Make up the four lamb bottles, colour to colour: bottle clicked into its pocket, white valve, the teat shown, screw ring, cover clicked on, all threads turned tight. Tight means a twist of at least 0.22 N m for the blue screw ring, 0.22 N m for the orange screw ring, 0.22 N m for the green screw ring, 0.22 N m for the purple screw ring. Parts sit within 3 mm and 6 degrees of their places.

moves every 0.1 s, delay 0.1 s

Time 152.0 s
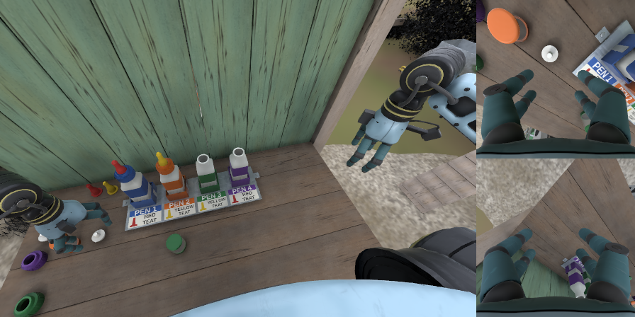C552 R581592329499600500452500412067t519458631i519542631m481542631r481458631e622560269 L396628287501600500558500581064t518540631i519460631m481460631r481540631e374553216

L496513499
hold
hold
hold
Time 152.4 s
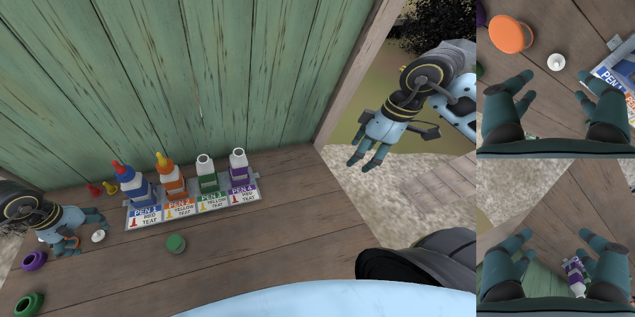C552 R581592329499600500452500412067t519458631i519542631m481542631r481458631e622560268 L393633286500600500558500582064t518540631i519460631m481460631r481540631e374554216

hold
hold
hold
L501500499
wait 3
L500505500t500489500i500512500m500512500r500488500
L500510500
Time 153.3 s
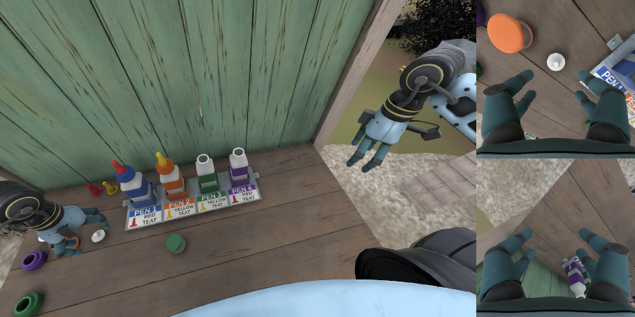C552 R581592329499600500452500412067t519458631i519542631m481542631r481458631e622560268 L393634286500600500558500582063t518540631i519460631m481460631r481540631e374554216

L500515500t500488500i500512500m500512500r500488500
L500516500t500495500i500504500m500505500r500496500
L500516500t500488497i500518496m500518496r500482496
L500516499t500495500i500505500m500505500r500495500
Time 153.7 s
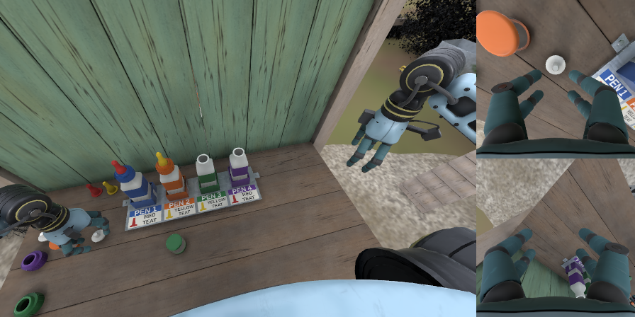C552 R581592329499600500452500412067t519458631i519542631m481542631r481458631e622560268 L393639286500600500558500582038t518527631i519472631m481473631r481527631e374555217

L500515499t500495499i500507499m500506499r500493499
L500514499t500482494i500524490m500524490r500476490
L500510499t500501501i500498501m500498501r500502501
Lt500506502
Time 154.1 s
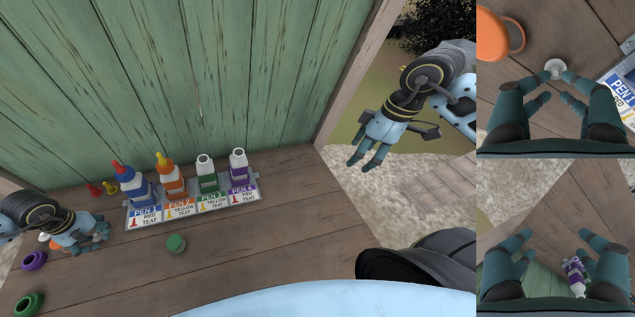C552 R581592329499600500452500412067t519458631i519542631m481542631r481458631e622560268 L393644286500600500558500582005t518512628i519491627m481491627r481509627e374557220

Lt500511503i500486504
hold
Lt500501500i500498500
hold
Lt500495500i500505500m500505500r500495500
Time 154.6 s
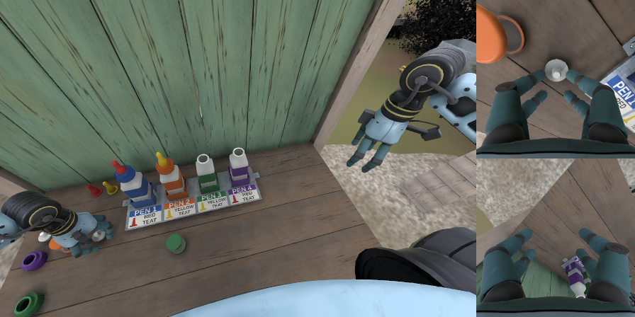C552 R581592329499600500452500412067t519458631i519542631m481542631r481458631e622560268 L393645286500600500558500582028t518523631i519478631m481478631r481522631e374557220

L500500499
Lt500495500m500505500r500495500
Lt500495500i500504500m500505500r500495500
Lt500495500i500504500m500505500r500495500
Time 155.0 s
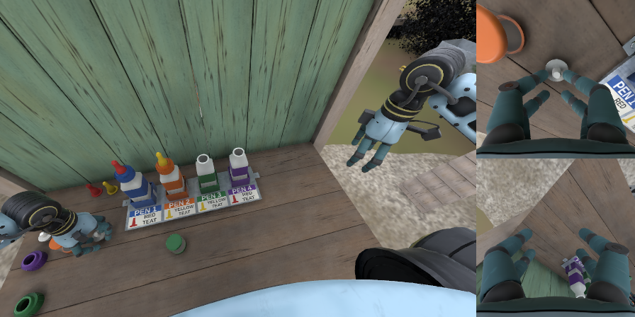C552 R581592329499600500452500412067t519458631i519542631m481542631r481458631e622560268 L393645286500600500558500582018t518517631i519482631m481483631r481517631e374557220

Lt500495500i500504500m500505500r500495500
Lt500495500i500504500m500505500r500495500
Lt500497500i500502500m500505500r500495500
Lt500501500i500499500m500505500r500495500
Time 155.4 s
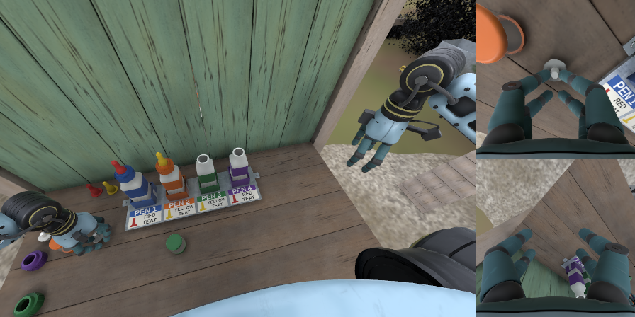C552 R581592329499600500452500412067t519458631i519542631m481542631r481458631e622560268 L393645286500600500558500582010t518512632i519485631m481489631r481511631e374557220

Lm500505500r500495500
Lt500498499i500502499m500501499r500499499
Lt500494498i500508498m500504498r500495498
Lt500491497i500512496m500509495r500491495
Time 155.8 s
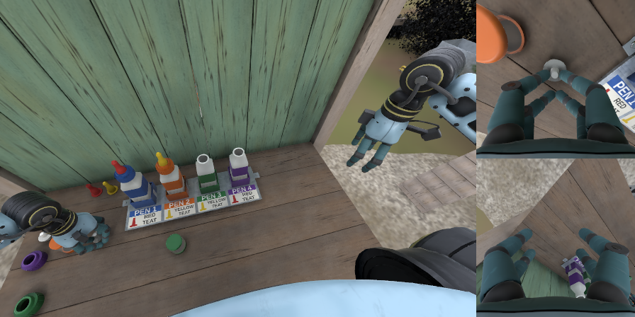C552 R581592329499600500452500412067t519458631i519542631m481542631r481458631e622560268 L393645286500600500558500582011t518512631i519485631m481493631r481507631e374557220

Lt500493498i500510497m500507497r500493497
hold
Lr500494497
Li500510496
Lm500507497
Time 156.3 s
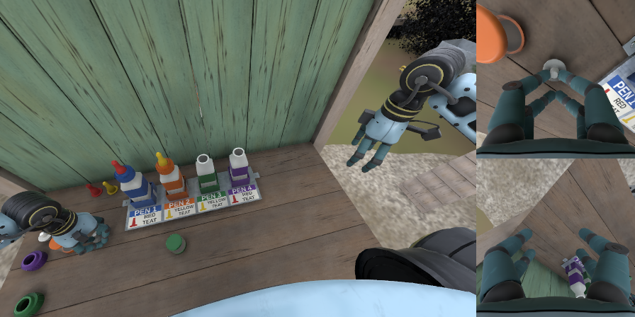C552 R581592329499600500452500412067t519458631i519542631m481542631r481458631e622560268 L393645286500600500558500582008t518510631i519486631m481494630r481506630e374557220

Lr500493497
Lt500494497i500511496
hold
hold
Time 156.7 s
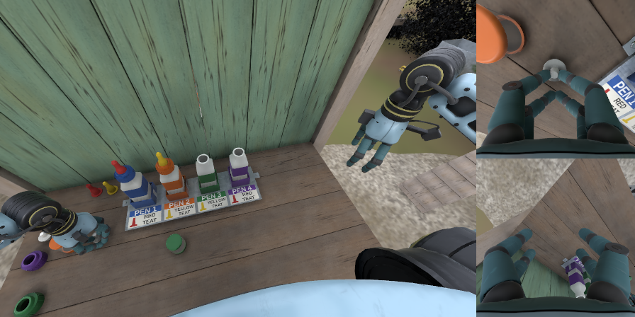C552 R581592329499600500452500412067t519458631i519542631m481542631r481458631e622560268 L393645286500600500558500582008t518510631i519486631m481494630r481506630e374557220

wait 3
L500499500
L501493500
L503484500
L511473501500502500500
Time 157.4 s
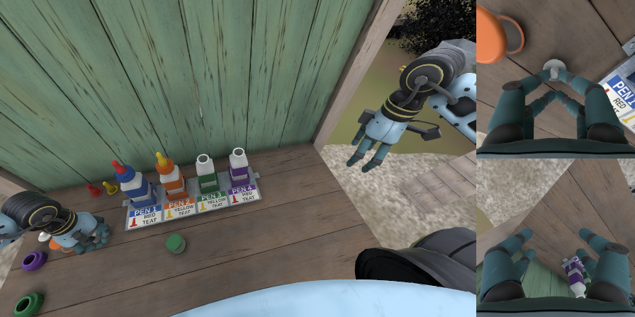C552 R581592329499600500452500412067t519458631i519542631m481542631r481458631e622560268 L393644286500600500558500582008t518511631i519486631m481494630r481506630e374557220

L523465503500504500500
L538461506500508500500e499494511
L552461509500511500500e500495524
L561463513500514500500
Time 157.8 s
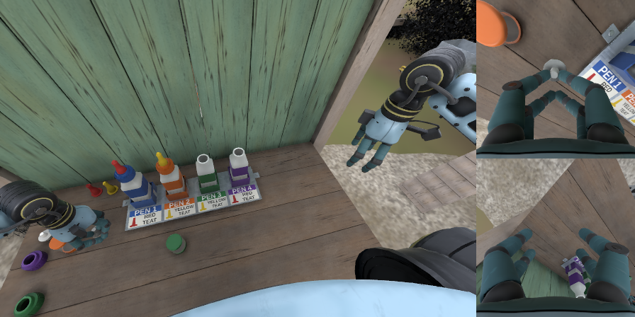C552 R581592329499600500452500412067t519458631i519542631m481542631r481458631e623560269 L400634288500600500561500579008t518511631i519486631m481494630r481506630e374555219

L565466516500516500500
L566467520499517499500
L565468523500517499500
L563468527500517499500
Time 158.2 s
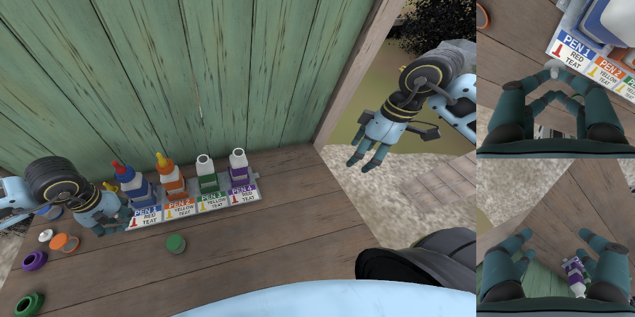C552 R581593329499600500452500412067t519458631i519542631m481542631r481458631e622560268 L421622293500600500574500568008t518510631i519486631m481494630r481506630e374555234

L561469531500517499500e527492566
L559469536500516499500
L558470539500516500500
L556470542500516500500
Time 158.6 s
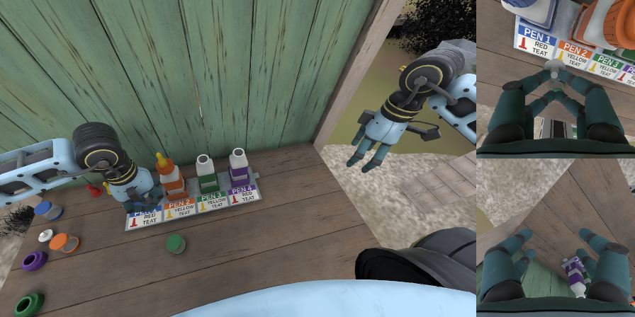C552 R581593329500600500452500412067t519458631i519542631m481542631r481458631e622560268 L441612304500600500586500552008t518511631i519486631m481494630r481506630e382553256

L554470544501517499500
L549472544501515499500
L544475541501513499500
L537481536501509499500
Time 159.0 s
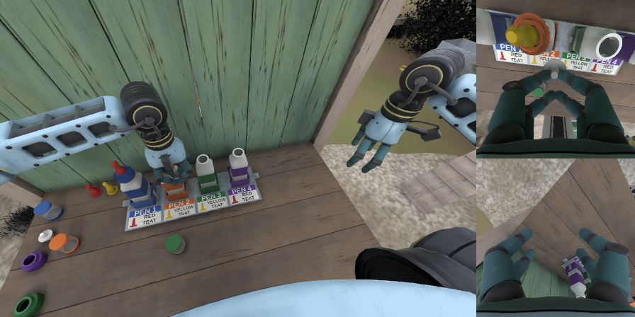C552 R581593329499600500452500412067t519458631i519542631m481542631r481458631e622560268 L459602319500600499594501535008t518511631i519486631m481494630r481506630e398549274

L530487531501506499500
L522496523
L513505514502502499500
L505509507
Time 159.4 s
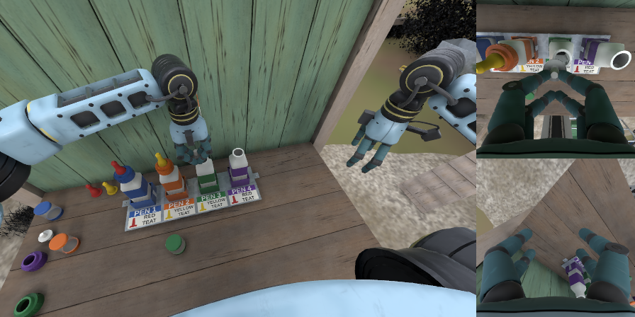C552 R581593329499600500452500412067t519458631i519542631m481542631r481458631e622560268 L471597330500600499596500526008t518511631i519486631m481494630r481506630e411547283

L500508502
L499504500
hold
hold
